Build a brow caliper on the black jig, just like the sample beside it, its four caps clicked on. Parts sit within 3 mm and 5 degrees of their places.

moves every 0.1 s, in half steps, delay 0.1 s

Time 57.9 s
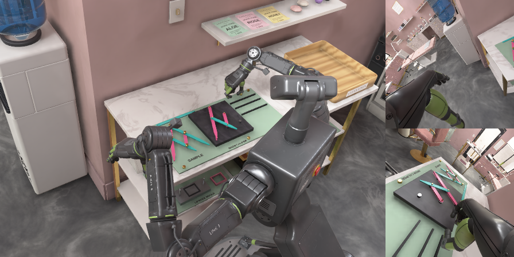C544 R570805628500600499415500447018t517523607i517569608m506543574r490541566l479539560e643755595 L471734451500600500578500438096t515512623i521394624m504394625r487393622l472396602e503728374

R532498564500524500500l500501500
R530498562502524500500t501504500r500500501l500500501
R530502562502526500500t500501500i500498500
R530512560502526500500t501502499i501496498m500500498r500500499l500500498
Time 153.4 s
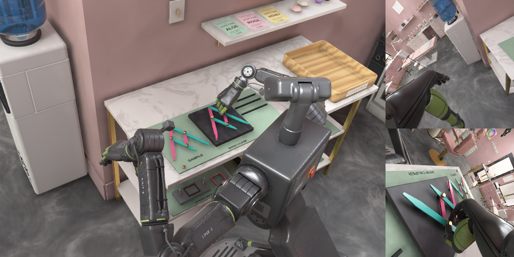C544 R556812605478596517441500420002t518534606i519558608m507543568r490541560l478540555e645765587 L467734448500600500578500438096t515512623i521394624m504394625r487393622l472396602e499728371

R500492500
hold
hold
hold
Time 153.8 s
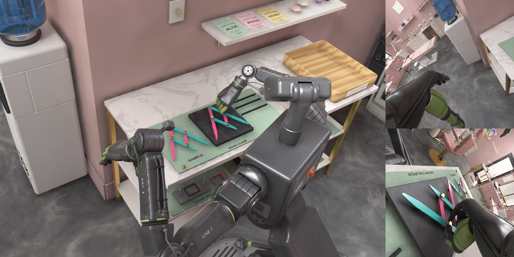C544 R556811605478596517441500420002t518534606i519558608m507543568r490541560l478540555e645764587 L466734448500600500578500438096t515512623i521394624m504394625r487393622l472396602e499728371

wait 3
R500500498
R500504496
R500506496
R500506498
R500506500
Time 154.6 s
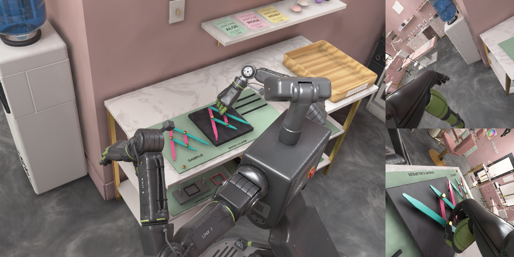C544 R556812604478596516441500419002t518534606i519558608m507543568r490541560l478540555e645765587 L466734448500600500578500438096t515512623i521394624m504394625r487393622l472396602e499728371

R500506500
hold
R500498500
hold
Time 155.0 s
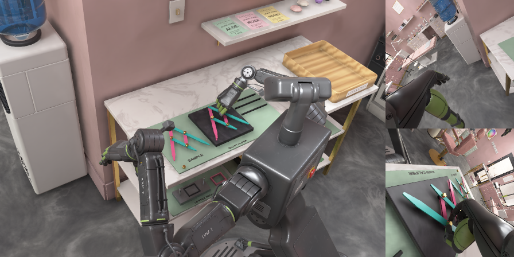C544 R556813604478596517441500420002t518534606i519558608m507543568r490541560l478540555e645765587 L467734448500600500578500438096t515512623i521394624m504394625r487393622l472396602e499728371

hold
hold
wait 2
Rt500501500i500498499
R502498500498502498500t500501500i500499500
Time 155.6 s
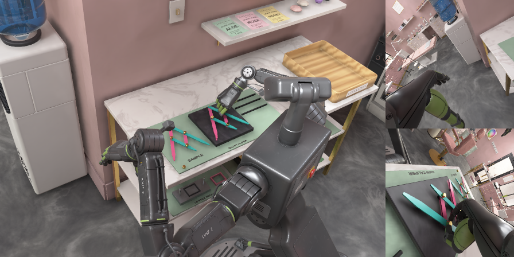C544 R555813604478596516441500419002t518534606i519558608m507543568r490541560l478540555e645765587 L467734448500600500578500438096t515512623i521394624m504394625r487393622l472396602e499728371

R500492500491502487500t500498500i500502500
R500488500482500477500t500495501i500504500
R498486500478500470500
R498490500480500471500t500499500i500504500m500500501r500500501l500500501
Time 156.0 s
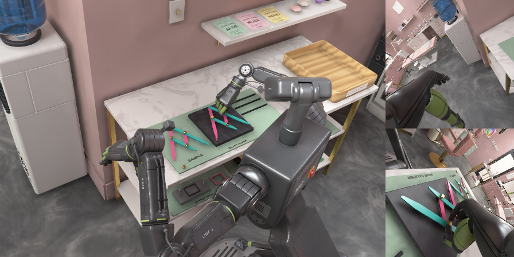C544 R556811604489599508440500420007t518530607i519561608m507543568r490541560l478540555e637767589 L467734448500600500578500438096t515512623i521394624m504394625r487393622l472396602e499728371

R500494500487500481500i499502500m500500503r500499503l501499502
Rm500500505r500499504l501499503
Rr500499503l501499503
Rm499500503r500500502
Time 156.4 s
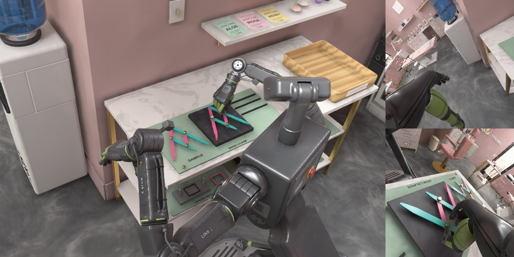C544 R556811604501600500440500420008t518530607i518563608m507543572r490540563l479539557e632767590 L466734448500600500578500438096t515512623i521394624m504394625r487393622l472396602e499728371

Rt499505500i500495500r500500502l500500502
R500498500
R500496502i501494500
Rt500502500i501494500r500500501
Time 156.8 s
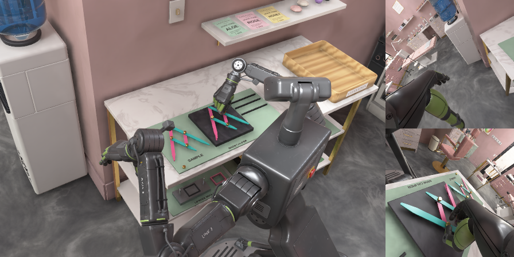C544 R556811604501600500440500420002t517534607i518559609m506543574r490540565l478539560e632767590 L466734448500600500578500438096t515512623i521394624m504394625r487393622l472396602e499728371

R502498500i501494500
R502500500t500502500i500494499
Rt500502500i500496499
R500500500t500503500
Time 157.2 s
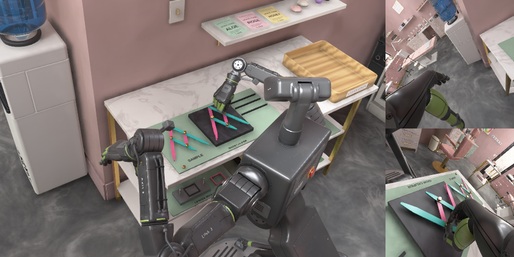C544 R556811604501600500440500420000t517536607i519553608m506543574r490540566l478539560e632767590 L466734448500600500578500438096t515512623i521394624m504394625r487393622l472396602e499728371

R500502498t500503500
R502508498t500505500
R502514500t500505500
R502520500t501504497i501495497r500500499l501500499
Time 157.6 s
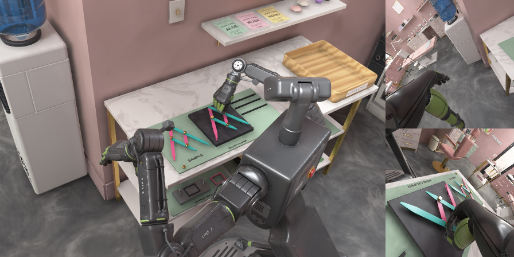C544 R556811604500600500440500420000t517540607i519552608m506543574r490540566l478539560e632767590 L466734448500600500578500438096t515512623i521394624m504394625r487393622l472396602e499728371

R502526500t502509494i502489494m500500498r500500497l501500497
R502532500t503514490i503485490m500500497
R504536502t503516491i503485491m500500497r500500497l501500497
R504536502m500500497r500500497l501500497
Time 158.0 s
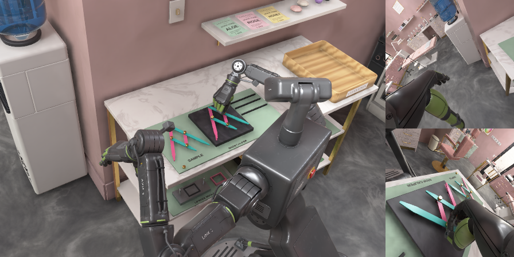C544 R556812604499600500440500420000t517540604i520551605m506543571r490540563l479539557e631768590 L467734448499600500578500438096t515512623i521394624m504394625r487393622l472396602e499728371

Rm500500497
Rm500500497r500500497l500500498
Ri503485492m500500497r500501497l500500498
hold
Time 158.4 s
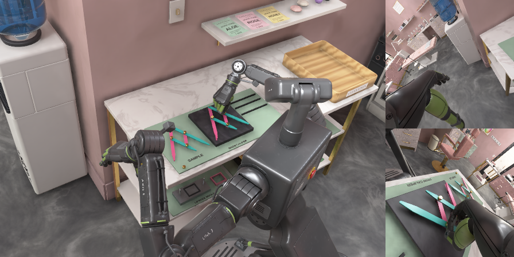C544 R556812604499600500440500420000t517541604i520551605m506543568r490540561l479539555e631768590 L467734447499600500578501438096t515512623i521394624m504394625r487393622l472396602e499728371

Rm500500497r500501497l500501498
R504532502t503515492i503486492
R504514500t502509496i502492496m500500501r500500501l500500501
R499494492t501498501i499505501r500500504l500500503
